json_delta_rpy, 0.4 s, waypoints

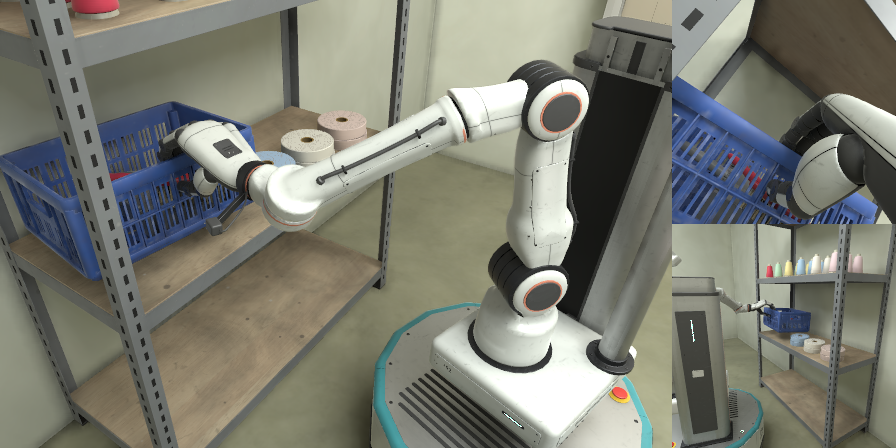R 513 -494 808, 12 -78 -62, 9 -61 79, 24, tips 20 41 176, 30 90 177, 6 82 178, -17 90 173, -39 103 155. Camera 852 365 1294, -54 -63 -56, -77 64 2

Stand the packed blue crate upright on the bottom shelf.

{"arm": {"position": {"x": -20.8, "y": 3.3, "z": 60.1}, "rotation": {"roll": -4.0, "pitch": -0.7, "yaw": -8.2}, "grip": 0.07, "thumb": {"thumb_x": 4.1, "thumb_y": 35.2, "thumb_z": -11.5}, "index": {"index_x": -0.7, "index_y": -14.2, "index_z": -4.6}, "middle": {"middle_x": -0.2, "middle_y": -7.9, "middle_z": -4.3}, "ring": {"ring_x": 0.6, "ring_y": -3.1, "ring_z": -1.8}, "little": {"little_x": -0.1, "little_y": -2.3, "little_z": -0.1}}}
